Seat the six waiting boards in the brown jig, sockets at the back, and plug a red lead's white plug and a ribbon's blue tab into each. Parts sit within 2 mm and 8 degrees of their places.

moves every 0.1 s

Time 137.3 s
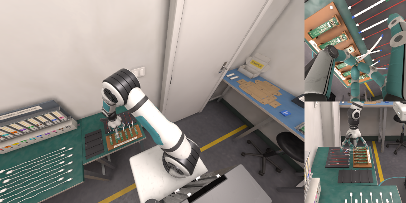C550 R428709351500600500583500555010t500488633i593470643m508511633r492511633l407470643e475562318

R506516490500513500500
hold
hold
hold
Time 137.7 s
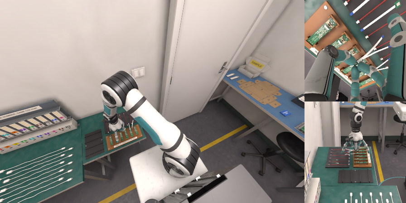C550 R430714348500600500592500540010t500488633i593470643m508511633r492511633l407470643e473564318

hold
hold
hold
hold
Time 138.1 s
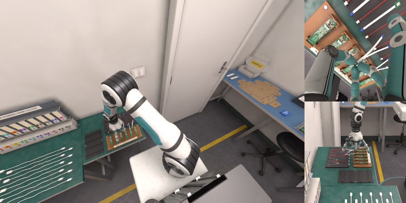C550 R430714348500600500591500541010t500488633i593470643m508511633r492511633l407470643e473564318

hold
R502507497
R504515494
R504517493
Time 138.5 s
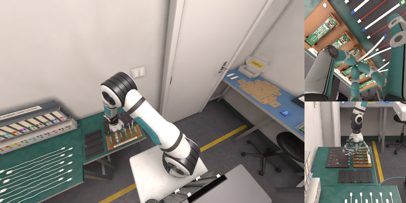C550 R430717347500600500591500541010t500488633i593470643m508511633r492511633l407470643e472566318

R504514493
R504512492
R504511493
R503508495
